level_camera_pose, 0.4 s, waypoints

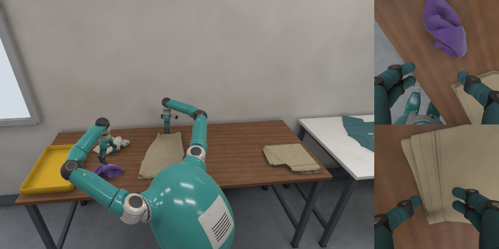R -149 1005 1573, 0 100 -2, -4 -2 -100, 48, tips 0 -33 145, 12 31 146, -12 32 146. L -454 902 1107, -1 100 1, 40 -1 91, 65, tips 0 42 146, 12 -40 147, -12 -40 147. Base. Camera 1877, 0 52 85, 100 0 0
R463751643500600498496498400048t500500500i500500500m500500500 L387726527499600501540499591065t500500500i500500500m500500500 B500500500

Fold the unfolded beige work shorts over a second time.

R466756643500600501510501400048
